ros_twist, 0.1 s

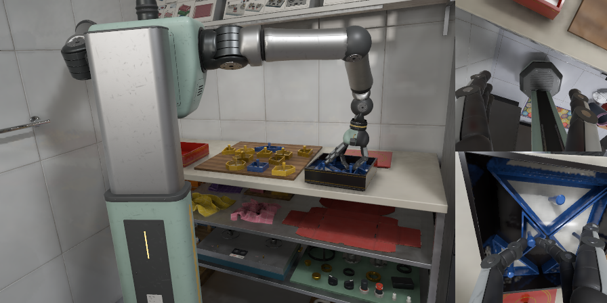R 336 -643 59, 4 12 -99, 27 95 13, 10, tips 0 -14 145, 23 90 139, 0 13 147, -23 94 136. L 371 135 166, 0 0 -100, -4 -100 0, 126, tips 0 76 145, 23 -74 147, 0 -74 147, -23 -74 147. Base. Camera -952 -377 495, 95 16 -27, 15 -99 -7

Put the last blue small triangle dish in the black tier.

right_twist: {linear: {x: 0.000, y: 0.000, z: 0.000}, angular: {x: 0.00, y: 0.00, z: 0.00}}
right_gripper: {position: 0.010}
right_thumb: {thumb_x: 0.000, thumb_y: -0.021, thumb_z: 0.000}
right_index: {index_x: 0.000, index_y: 0.000, index_z: 0.010}
right_middle: {middle_x: 0.000, middle_y: 0.030, middle_z: 0.000}
right_ring: {ring_x: 0.000, ring_y: 0.014, ring_z: 0.003}
left_twist: {linear: {x: 0.000, y: 0.000, z: 0.000}, angular: {x: 0.00, y: 0.00, z: 0.00}}
left_gripper: {position: 0.126}
left_thumb: {thumb_x: 0.000, thumb_y: 0.000, thumb_z: 0.000}
left_index: {index_x: 0.000, index_y: 0.000, index_z: 0.000}
left_middle: {middle_x: 0.000, middle_y: 0.000, middle_z: 0.000}
left_ring: {ring_x: 0.000, ring_y: 0.000, ring_z: 0.000}
cmd_vel: {linear: {x: 0.000, y: 0.000}, angular: {z: 0.00}}
